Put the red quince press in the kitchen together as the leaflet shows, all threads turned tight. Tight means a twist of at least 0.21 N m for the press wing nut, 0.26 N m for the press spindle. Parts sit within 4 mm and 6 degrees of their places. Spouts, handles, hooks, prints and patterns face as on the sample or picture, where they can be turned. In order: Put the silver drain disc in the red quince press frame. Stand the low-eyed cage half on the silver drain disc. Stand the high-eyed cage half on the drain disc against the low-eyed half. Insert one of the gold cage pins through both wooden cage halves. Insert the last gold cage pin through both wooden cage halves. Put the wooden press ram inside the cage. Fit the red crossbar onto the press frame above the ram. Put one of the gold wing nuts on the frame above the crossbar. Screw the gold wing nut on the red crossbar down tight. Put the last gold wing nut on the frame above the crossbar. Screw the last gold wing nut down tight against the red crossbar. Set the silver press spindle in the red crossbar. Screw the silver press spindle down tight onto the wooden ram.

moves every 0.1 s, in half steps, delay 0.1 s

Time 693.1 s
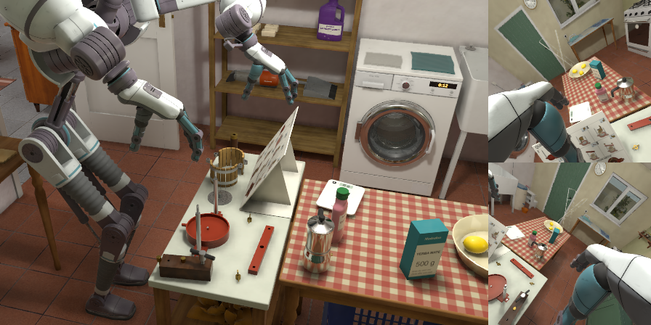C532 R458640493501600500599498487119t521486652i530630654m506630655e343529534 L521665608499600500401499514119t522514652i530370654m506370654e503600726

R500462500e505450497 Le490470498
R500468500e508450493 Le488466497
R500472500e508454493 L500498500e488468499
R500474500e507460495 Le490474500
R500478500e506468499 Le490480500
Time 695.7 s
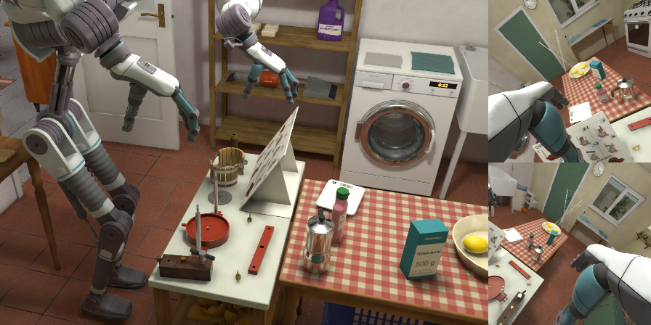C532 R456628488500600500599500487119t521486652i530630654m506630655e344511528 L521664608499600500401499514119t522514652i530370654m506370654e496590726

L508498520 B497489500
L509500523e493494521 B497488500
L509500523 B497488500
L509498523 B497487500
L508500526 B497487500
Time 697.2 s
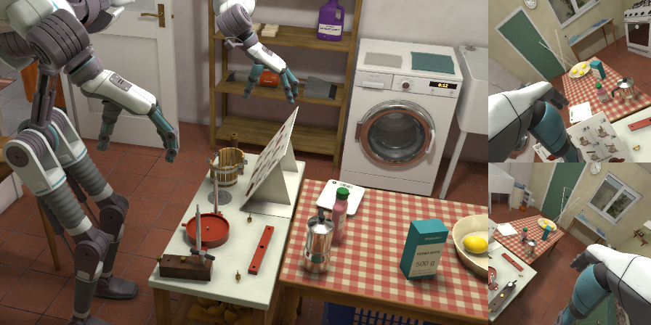C532 R447627466501600500599499487119t521486652i530630654m506630655e335511506 L521664609499600500401499514119t522514652i530370654m506370654e480590726

L515500534e488498528 B495483500
L515502534e486494528 B495483500
L511500533e486498528 B496483500
L511496531 B496483500
L513502532 B495483500
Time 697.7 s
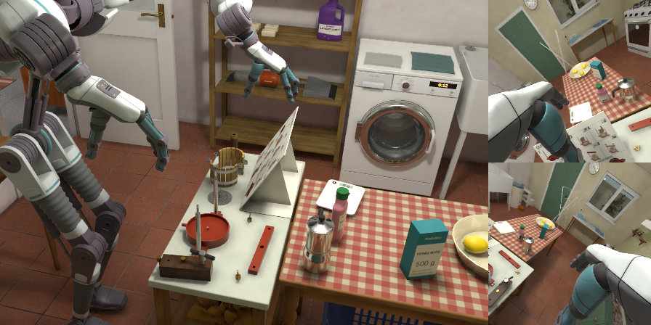C532 R444627457501600500599499487119t521486652i530630654m506630655e332511497 L521664609499600500401499514119t522514652i530370654m506370654e473590724

L515500532 B495483500
L513498532 B496484500
L511500531 B496484500
L512500529 B496485500
L512500529e487498522 B496485500
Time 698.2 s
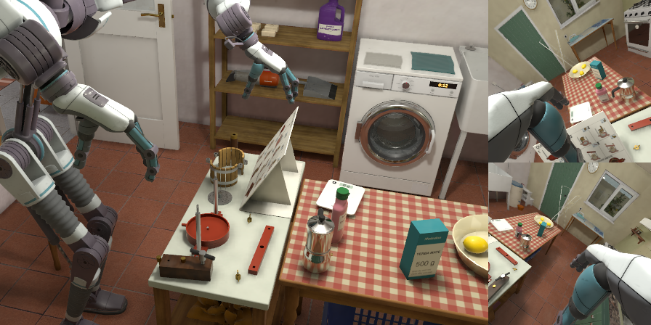C532 R441627449501600500599499487119t521486652i530630654m506630655e328511489 L521664609499600500401499513119t522514652i530370654m506370654e466592723

L512500527e487496520 B496486500
L512500527 B496486500
L510500527 B497487500
L509500525 B497487500
L509500523 B497488500
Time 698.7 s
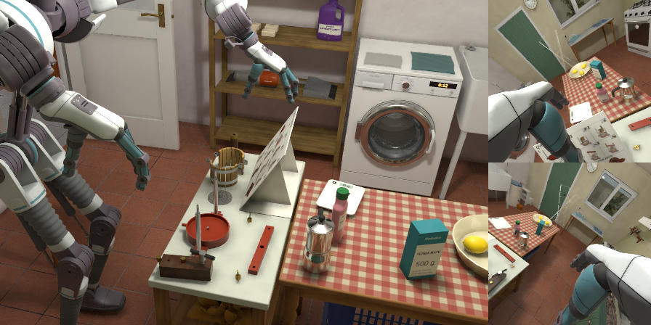C532 R438627442501600500599499487119t521486652i530630654m506630655e326511482 L521664609499600500401499514119t522514652i530370654m506370654e460592721

L510500521 B497489500
L508500520 B497490500
L508500520 B498491500
L506500518 B498492500
L507500514 B498492500
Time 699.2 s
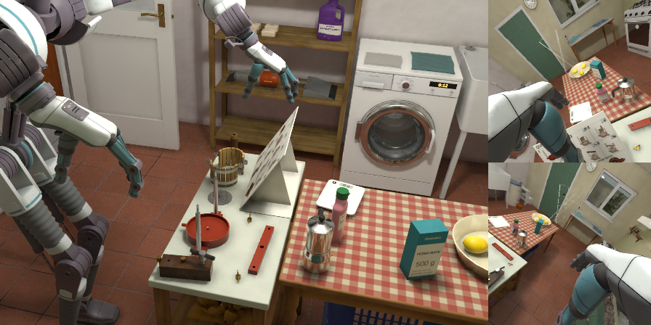C532 R436627437501600500599499487119t521486652i530630654m506630655e324511477 L521664609499600500401499514119t522514652i530370654m506370654e456593720

L506502512e494494507 B498493500
L504500511 B499494500
L504498509 B499495500
L504500509 B499496500
hold
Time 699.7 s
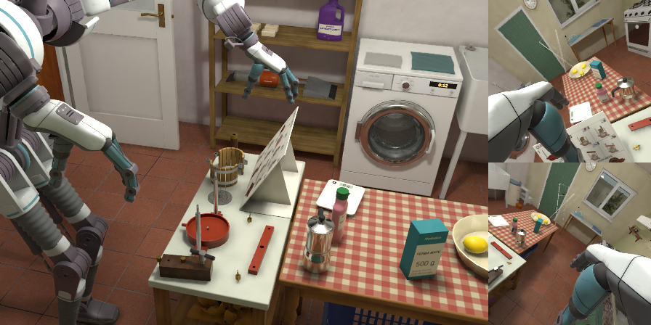C532 R435627434500600500599499487119t521486652i530630654m506630655e322511474 L521664608499600500401499514119t522514652i530370654m506370654e453592719

L501500504 B499499500
L502500502
hold
hold
hold
